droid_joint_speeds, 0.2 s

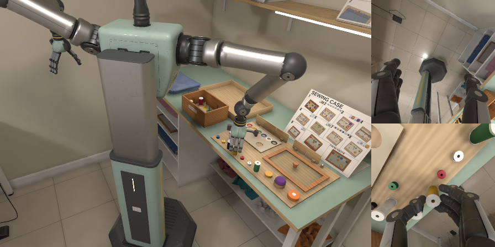R joints 70 104 -128 130 -36 -28 -82, 153 -434 61, 0 0 -100, -100 -2 0, 27, tips 0 -23 145, 23 20 147, 0 21 147, -23 20 147. L joints 43 138 -52 135 -66 24 -101, 198 526 370, 1 0 -100, 90 -43 1, 126, tips 0 76 145, 23 -74 147, 0 -74 147, -23 -74 147. Torso joints 857. Base. Camera -934 -436 917, 80 20 -56, 26 -97 2

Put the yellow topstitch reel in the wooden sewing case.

[0.00, 0.00, 0.00, 0.00, 0.00, 0.00, 0.00, 0.91, 0.000, -0.006, -0.004, 0.000, 0.008, -0.005, 0.000, 0.007, -0.004, 0.000, 0.008, -0.005, 0.00, 0.00, 0.00, 0.00, 0.00, 0.00, 0.00, 0.00, 0.000, 0.000, 0.000, 0.000, 0.000, 0.000, 0.000, 0.000, 0.000, 0.000, 0.000, 0.000, 0.000, 0.000, 0.000, 0.00]
